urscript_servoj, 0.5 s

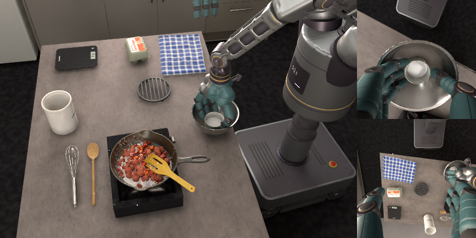R joints -7 15 2 98 -22 71 -74, 620 -225 453, 0 0 -100, 0 100 0, 202, tips 0 -119 232, 37 116 235, 0 116 235, -37 116 235. L joints 0 46 6 109 -46 35 -25, 630 119 64, 0 0 -100, -34 94 0, 86, tips 0 60 232, 37 -35 234, 0 -54 234, -37 -41 235. Torso joints 234. Camera 1090 1095 1296, -19 -62 -76, -96 28 1
servoj([-0.1226, 0.2668, 0.0311, 1.7055, -0.3758, 1.2457, -1.2836]) # right
rq_move(0) # right
set_thumb([0.000, -0.119, 0.232]) # right
set_index([0.037, 0.116, 0.235]) # right
set_middle([0.000, 0.116, 0.235]) # right
set_ring([-0.037, 0.116, 0.235]) # right
servoj([-0.0022, 0.8094, 0.1063, 1.9075, -0.8015, 0.6112, -0.4423]) # left
rq_move(147) # left
set_thumb([0.000, 0.060, 0.232]) # left
set_index([0.037, -0.035, 0.234]) # left
set_middle([0.000, -0.054, 0.234]) # left
set_ring([-0.037, -0.041, 0.235]) # left
set_torso([0.234])

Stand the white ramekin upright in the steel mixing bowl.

servoj([0.0020, 0.8095, 0.1085, 1.9081, -0.8004, 0.6081, -0.4453]) # left
rq_move(144) # left
set_thumb([0.000, 0.062, 0.232]) # left
set_index([0.037, -0.036, 0.234]) # left
set_middle([0.000, -0.055, 0.234]) # left
set_ring([-0.037, -0.042, 0.235]) # left
